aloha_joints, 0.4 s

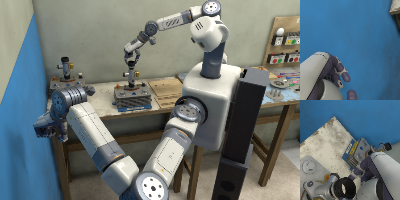R joints -24 133 18 105 131 -33 -24, 557 -297 252, 12 -13 -98, 74 67 0, 18, tips 15 24 124, 15 68 125, 6 45 62, -10 42 56, -22 42 51. L joints 101 96 -70 115 93 -82 15, 424 457 292, 0 0 -100, -100 8 0, 7, tips 18 -31 107, 18 -63 108, 6 -43 74, -10 -40 66, -21 -39 60. Torso joints 651. Base. Camera -136 972 879, 35 -78 -52, -90 -43 3
[1.757, 1.675, -1.229, 1.999, 1.615, -1.433, 0.260, 0.07, 0.018, -0.031, 0.107, 0.018, -0.063, 0.108, 0.006, -0.043, 0.074, -0.010, -0.040, 0.066, -0.021, -0.039, 0.060, -0.413, 2.325, 0.319, 1.839, 2.286, -0.567, -0.413, 0.18, 0.015, 0.024, 0.124, 0.015, 0.068, 0.125, 0.006, 0.045, 0.062, -0.010, 0.042, 0.056, -0.022, 0.042, 0.051, 0.651, 0.000, 0.000, 0.000]

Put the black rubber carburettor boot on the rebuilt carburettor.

[1.757, 1.675, -1.230, 1.999, 1.615, -1.433, 0.260, 0.07, 0.018, -0.031, 0.106, 0.018, -0.062, 0.108, 0.006, -0.043, 0.074, -0.010, -0.040, 0.066, -0.021, -0.039, 0.059, -0.422, 2.320, 0.317, 1.843, 2.282, -0.557, -0.413, 0.05, 0.016, 0.036, 0.121, 0.017, 0.056, 0.122, 0.006, 0.045, 0.062, -0.010, 0.042, 0.056, -0.022, 0.042, 0.051, 0.651, 0.000, 0.000, 0.000]
